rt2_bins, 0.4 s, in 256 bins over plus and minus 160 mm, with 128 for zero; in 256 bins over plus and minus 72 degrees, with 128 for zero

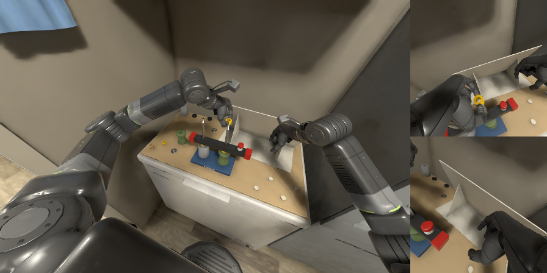R 532 -69 1062, -5 26 -97, 99 17 0, 31, tips 16 15 124, 15 79 125, 6 43 74, -10 40 66, -22 39 59. L 492 117 1145, 0 -37 -93, -100 0 0, 9, tips 17 -30 107, 19 -63 108, 7 -45 62, -10 -42 56, -22 -42 51. Base. Head 23 44. Camera 68 33 1481, 66 29 -70, 40 -92 0

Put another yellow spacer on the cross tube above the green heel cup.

0 128 128 128 128 128 128 171 128 128 128 128 128 128 128 128 128 128 128 128 128 128 128 128 127 122 128 127 128 255 128 128 128 128 128 128 128 128 128 128 128 128 128 128 128 128 128 128 128 128
